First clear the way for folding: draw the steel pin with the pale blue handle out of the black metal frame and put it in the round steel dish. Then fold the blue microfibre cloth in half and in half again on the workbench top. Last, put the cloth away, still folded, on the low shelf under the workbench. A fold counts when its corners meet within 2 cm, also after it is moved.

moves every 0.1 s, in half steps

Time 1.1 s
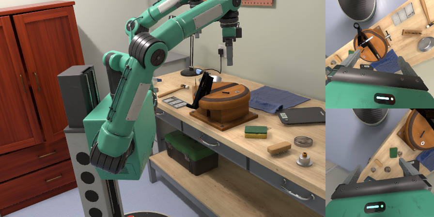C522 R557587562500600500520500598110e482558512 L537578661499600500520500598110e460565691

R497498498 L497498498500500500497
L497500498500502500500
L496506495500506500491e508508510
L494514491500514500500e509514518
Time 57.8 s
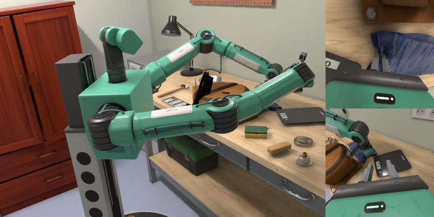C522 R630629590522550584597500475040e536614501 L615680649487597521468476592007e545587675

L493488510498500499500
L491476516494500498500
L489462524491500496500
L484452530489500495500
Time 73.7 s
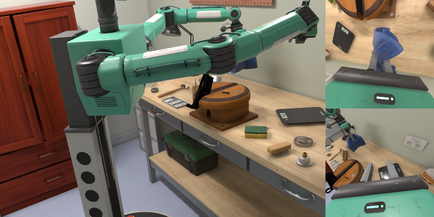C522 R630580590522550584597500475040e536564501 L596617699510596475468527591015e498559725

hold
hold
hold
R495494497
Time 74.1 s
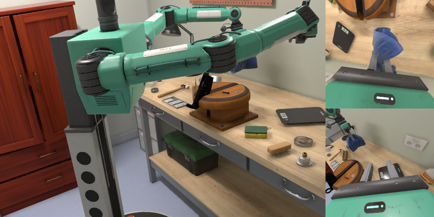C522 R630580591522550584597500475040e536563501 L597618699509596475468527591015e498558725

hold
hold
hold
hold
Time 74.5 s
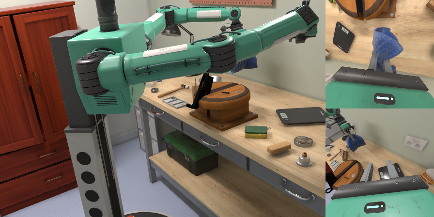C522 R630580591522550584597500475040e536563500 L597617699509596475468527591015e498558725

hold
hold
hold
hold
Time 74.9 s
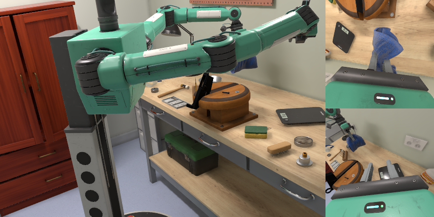C522 R630580591522550584597500475040e536563500 L596617699509596475468527591015e498558725

hold
hold
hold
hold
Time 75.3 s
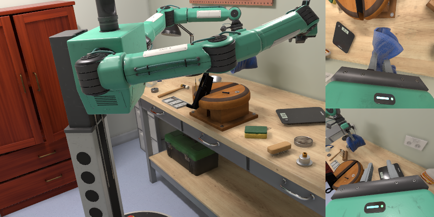C522 R630580591522550584597500475040e536563500 L597617699509596475468527591015e498558725

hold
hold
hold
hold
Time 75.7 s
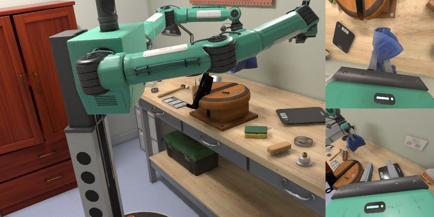C522 R630580591522550584597500475040e536563500 L597617699509596475468527591015e498558725

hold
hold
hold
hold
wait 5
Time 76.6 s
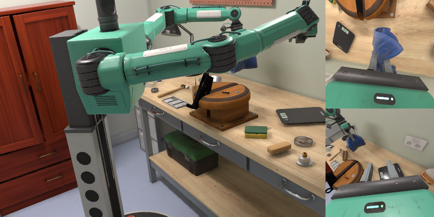C522 R630580591522550584597500475040e536563500 L597617699509596475468527591015e498558725

L489496502503502499500
L477494506504506501500
L462494510507508500500
L450492516508512498500
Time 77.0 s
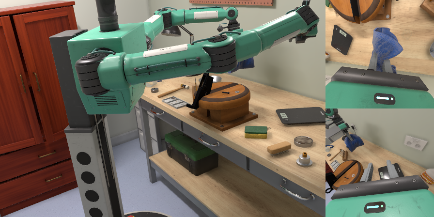C522 R630580591522550584597500475040e536563500 L591617701509597478472524593015e495561727

L434490522511516498500
L419488527516520499500
L406488530518524498500
L400488533520526499506e437594507
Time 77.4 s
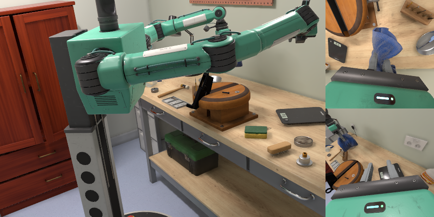C522 R630580591522550584597500475040e536563501 L574615707509599487487514598015e481578731

L397488533520526499500e437590500
L394488534522526500500e436580495
L395488532520526499500e431558494
L397488533520528499500e420530496
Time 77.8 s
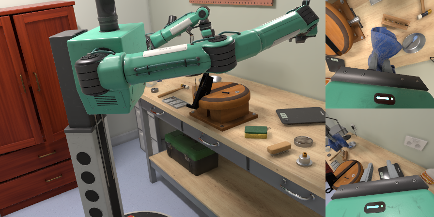C522 R630580591522550584597500475040e536563501 L552613715509600499505500600014e466596730

L397490533520526499500e410514496
L396492531517524500500e410520489
L397500526512524501500e414536480
L398506525508522503500e412534476
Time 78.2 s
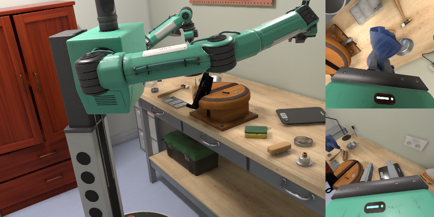C522 R630579590522550584597500475040e536563501 L531612721511599508522490597014e447603727

L398514522503518502500e406526471
L398518517501516503500e402520466
L395524515498516503500e403520457
L396526513495514504500e408522451
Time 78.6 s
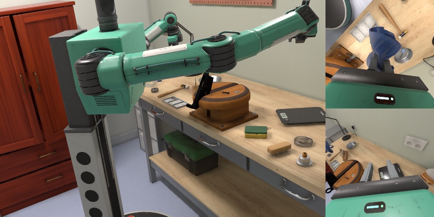C522 R630579591522550584597500475040e536563501 L509617726510599506533491594014e426609719

L397528512495514504500e413520447
L397528512495514504500e418518443
L396528513495514504500e423516439
L398528515494512505500e425510439
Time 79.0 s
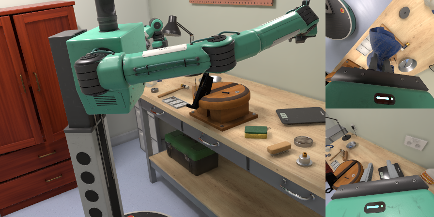C522 R630580591522550584597500475040e536563501 L487624729508600501542495591014e407614706

L396528513494512505500
L396528513495514504506
L396526513495514504500
L397526512495514504500
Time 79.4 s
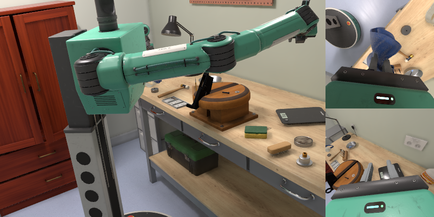C522 R630579590522550584597500475040e536563501 L465630732505600496550501586013e392614691

L398528515495514504500
L398528515495512504500
L405532517494512505500
L413538520494512505500
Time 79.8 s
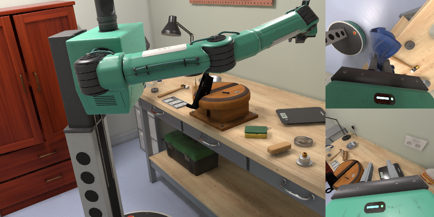C522 R630579590522550584597500475040e536563501 L444637736502600491558506582013e382612679

L426546527495512507500
L437552535497512505500e502516489
L454562541495510507500e515524506
L467570548497510508500e516514519
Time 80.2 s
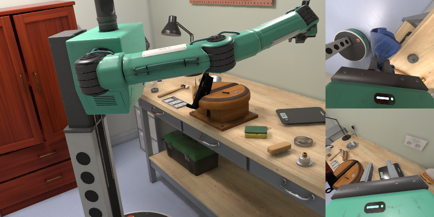C522 R630579590522550584597500475040e536563502 L432650744497599487563511577013e381614676

L477576547500510507500e517508524
L482584544499508504500e521516522
L485588536501508503500
L485592526500508500500
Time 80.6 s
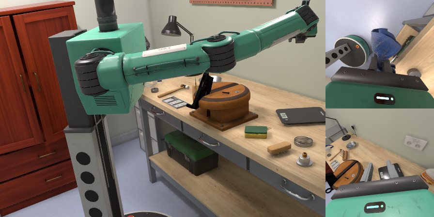C522 R630580591522550584597500475040e536563501 L428669753493599487567514573013e385617679

L483594515502508497500
L479594505502508494500e522550481
L480588498502508494500e528562473
L482582495503508492500e523550474
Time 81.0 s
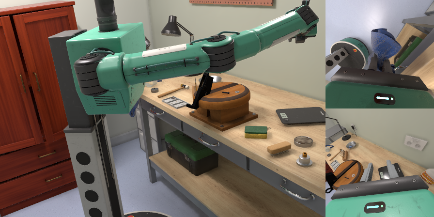C522 R630580590522550584597500475040e536563501 L424689754497599488571511569013e389627676

L485568494502508494500e512530482
L486552493502506494500
L489534495
L492522497
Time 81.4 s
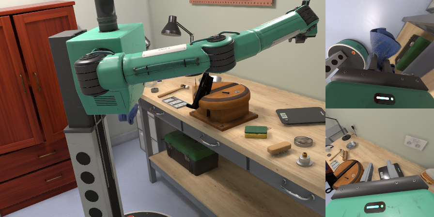C522 R630580590522550584597500475040e536563501 L422700753500599488574508567013e391632673

L498510499501502498500
hold
hold
hold
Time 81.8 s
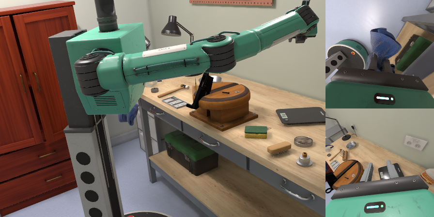C522 R630580591522550584597500475040e536563502 L422701753500599489574507567013e392632672

hold
hold
hold
hold
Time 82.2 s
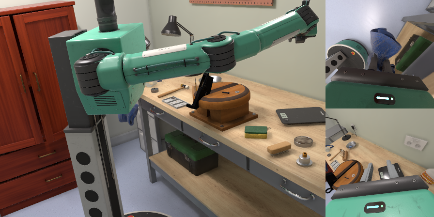C522 R630580591522550584597500475040e536563502 L422701753500599489574507567013e392632673

hold
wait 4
R497502498 L498504499
R497512498e499514504 L498512499e503514502
R497524498e501528506 L498524499e502528501
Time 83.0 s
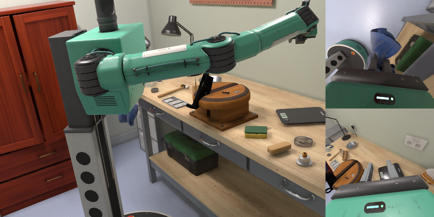C522 R630581590522550584597500475040e536565501 L422702753500599489574508567013e392633673

R497534498e501538506 L498534499e501538503
R496542499e501544503 L498542499e501542503
R496550499e501550503 L498550499e503546502
R497550498e501548503 L498550499e503546502
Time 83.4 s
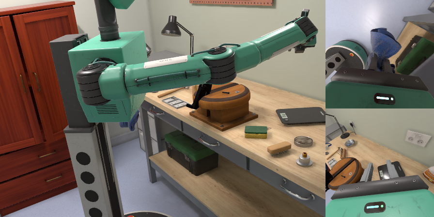C522 R630591591522550584597500475040e536574501 L422712753500599488574508567013e392642673

R498542496e499544504 L498542499e502544501
R497538498e501542506 L498538499e501542503
R497538498e501542506 L498538499e501542503
R497540498e501542506 L498540499e501542503
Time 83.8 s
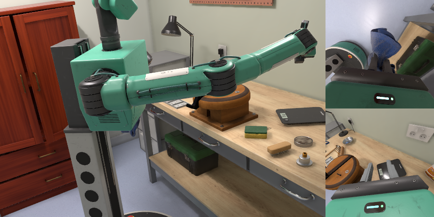C522 R630600591522550584597500475040e536583501 L422722753500599489574508567013e392652673

R497540498e499544504 L498540499e501542503
R497540498e499544504 L498540499e502542501
R497538498e499540504 L498538499e502542501
R497536498e499540504 L498538499e501540503
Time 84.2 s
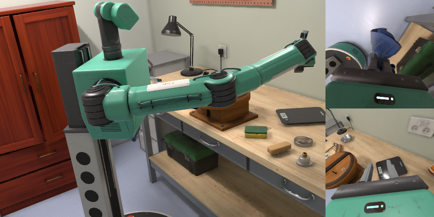C522 R630610590522550584597500475040e536593501 L422731753500599489574508567013e392661672

R497538498e501542506 L498538499e501540503
R497540498e501542506 L500540500e502542504
R498540499e501542506 L500540500e503542502
R498536499e499540504 L498536499e501538503
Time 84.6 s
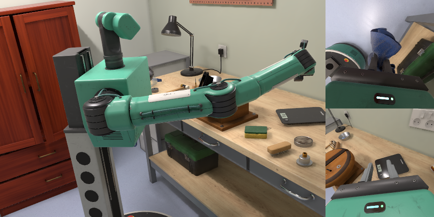C522 R630619590522550584597500475040e536602501 L422740753500599489574508567013e392670673

R496536499e501538503 L498536499e499538502
R496536499e501540503 L498538499e501542503
R497534498e501540506 L498534499e499542502
R497526498e500534507 L498526499e497538501
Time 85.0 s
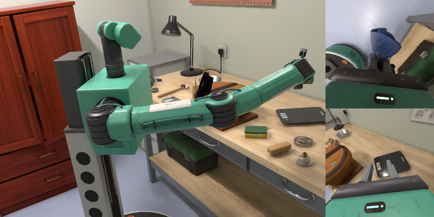C522 R630627591522550584597500475040e536610501 L422748753500599489574507567013e392678673

R497514498e501522506 L498516499e499524502
L498504499
hold
hold
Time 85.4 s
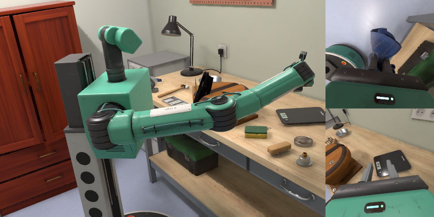C522 R630629590522550584597500475040e536613501 L422750753500599489574507567013e392681672

hold
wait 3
L505502493501502498500
L513504485502504497500
L523508474503504495500
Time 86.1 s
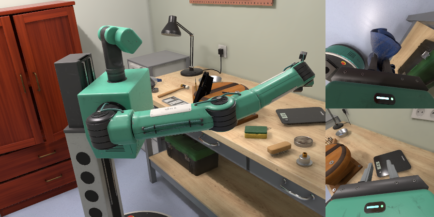C522 R630629591522550584597500475040e536613501 L423751751501599489574506566013e392682671

L532512464506504492500
L545518453508506491500
L555522441510508490500
L564524432511508488500e505534433
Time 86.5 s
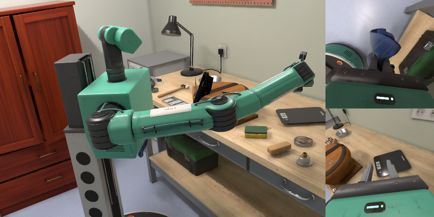C522 R630629590522550584597500475040e536613501 L433755742506600494577499564013e391686661

L568528426512508486500e509536426
L572530423512510486500e512534423
L572528423512510486500e515530425
L571528425513508485500e518528425
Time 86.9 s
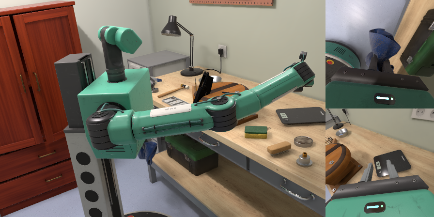C522 R630629590522550584597500475040e536613502 L448761725515599502580486558013e393694645

L572528423513508485500e519526423
L572528423512510486500e517520429
L572528423512510486500e500498451
L572528423512508486500e478480475
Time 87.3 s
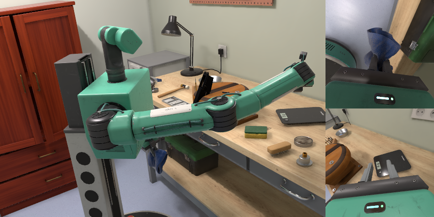C522 R630629590522550584597500475040e536613502 L464767709525596510582473551013e396697631

L572526423513508485500e471474492
L574526425513510485500e477480501
L573526426511510484500e488488504
L573526433511510484506e498498506
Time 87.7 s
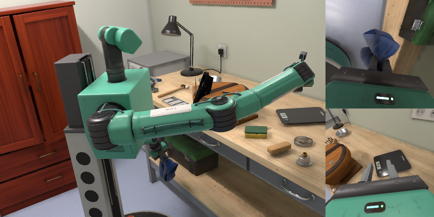C522 R630629590522550584597500475040e536613502 L480773693536592516581461543013e391693630

L576526443511512481500e509508504
L577524456511514476500e521518498
L577524466513514475500e527524497
L579522477511514474500
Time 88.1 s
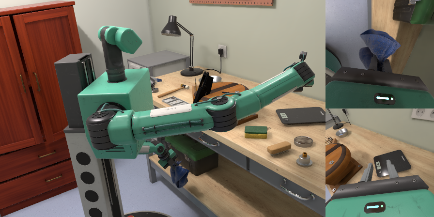C522 R630629590522550584597500475040e536613502 L497779683551584520577445532012e395696630

L581522488510516471500
L576520496510516471500
L566516499509514472500
L554512499509512477500
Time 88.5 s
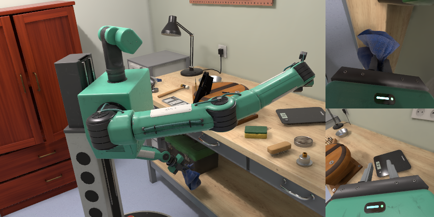C522 R630629591522550584597500475040e536613502 L514784681569570518567428520012e400700641

L543510498507510483500
L530506499504508488500
L520502499504506491500
hold
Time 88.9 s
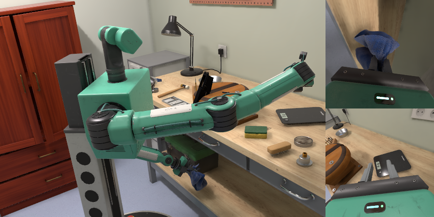C522 R630629591522550584597500475040e536613501 L521786681577562517561422513012e404702650

hold
hold
hold
hold
